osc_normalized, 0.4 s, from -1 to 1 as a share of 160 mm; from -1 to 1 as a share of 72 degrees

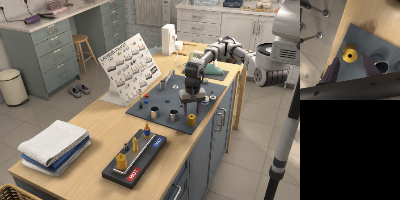R 530 115 74, 0 0 -100, 78 62 0, 50. Base. Camera 106 1108 838, 46 -70 -54, -85 -52 -5

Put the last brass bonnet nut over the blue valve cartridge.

[-0.006, 0.007, -0.146, -0.006, -0.003, 0.022, 0.09, 0.000, 0.000, 0.000]
